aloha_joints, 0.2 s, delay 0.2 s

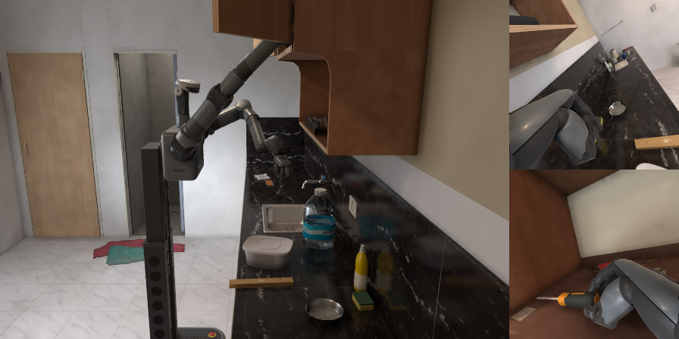R joints 135 53 -89 32 -40 64 -149, 605 -66 1077, 22 81 -55, 95 -4 32, 20, tips 16 28 123, 25 65 124, 6 64 124, -13 40 60. L joints 112 43 -112 108 74 -9 48, 540 -139 453, 2 -23 -97, -46 86 -21, 0, tips 23 -44 81, 23 -47 124, 6 -44 75, -13 -40 67. Torso joints 925. Camera 405 -1947 961, 0 97 -24, 100 0 0
[1.954, 0.742, -1.947, 1.888, 1.293, -0.163, 0.829, 0.00, 0.023, -0.044, 0.081, 0.023, -0.047, 0.124, 0.006, -0.044, 0.075, -0.013, -0.040, 0.067, 2.356, 0.922, -1.555, 0.560, -0.694, 1.112, -2.595, 0.21, 0.016, 0.028, 0.123, 0.025, 0.065, 0.124, 0.006, 0.064, 0.124, -0.013, 0.040, 0.060, 0.925]

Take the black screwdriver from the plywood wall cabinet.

[1.954, 0.743, -1.947, 1.888, 1.294, -0.162, 0.828, 0.00, 0.024, -0.044, 0.082, 0.024, -0.047, 0.124, 0.006, -0.044, 0.075, -0.013, -0.040, 0.067, 2.366, 0.892, -1.542, 0.472, -0.683, 1.121, -2.665, 0.05, 0.021, 0.062, 0.108, 0.024, 0.048, 0.117, 0.006, 0.045, 0.115, -0.013, 0.041, 0.057, 0.925]
